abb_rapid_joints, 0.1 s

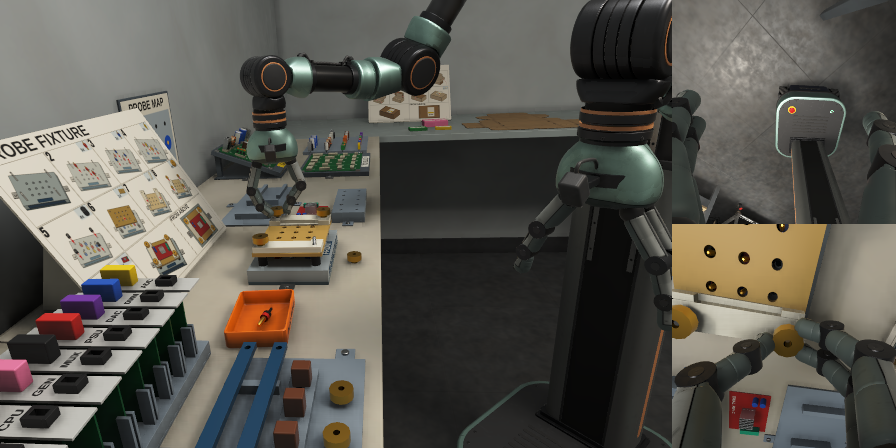R joints 22 17 73 16 -95 25, 530 -364 82, 0 0 -100, 87 -50 0, 14, tips 0 -15 145, 12 17 146, -12 16 146. L joints 13 -10 93 -10 -106 89, 484 182 114, 0 0 -100, 0 -100 0, 126, tips 0 75 145, 12 -74 147, -12 -74 147. Torso joints 880. Base. Camera 941 364 348, -56 -75 -35, -79 61 -5
T_ROB_R: MoveAbsJ [22.1,16.7,72.8,15.8,-95.4,25.0], vmax, fine, tool0;
T_ROB_R: g_MoveTo 14.4;
T_ROB_R: Set_thumb [0.0,-15.2,144.9];
T_ROB_R: Set_index [11.5,16.8,146.0];
T_ROB_R: Set_middle [-11.5,15.9,146.0];
T_ROB_L: MoveAbsJ [13.1,-9.5,93.4,-9.6,-106.4,89.4], vmax, fine, tool0;
T_ROB_L: g_MoveTo 126.1;
T_ROB_L: Set_thumb [0.0,75.1,145.4];
T_ROB_L: Set_index [11.5,-74.1,146.5];
T_ROB_L: Set_middle [-11.5,-74.1,146.5];
Set_torso [880.1];
Set_base [0.0,0.0,0.0];

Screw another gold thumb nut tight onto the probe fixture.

T_ROB_R: MoveAbsJ [22.4,16.6,72.3,15.5,-95.2,53.8], vmax, fine, tool0;
T_ROB_R: g_MoveTo 0.0;
T_ROB_R: Set_thumb [0.0,-1.3,138.9];
T_ROB_R: Set_index [11.5,6.2,142.4];
T_ROB_R: Set_middle [-11.5,6.9,143.0];
T_ROB_L: MoveAbsJ [13.1,-9.5,93.3,-9.7,-106.4,89.4], vmax, fine, tool0;
Set_base [0.0,0.1,0.0];
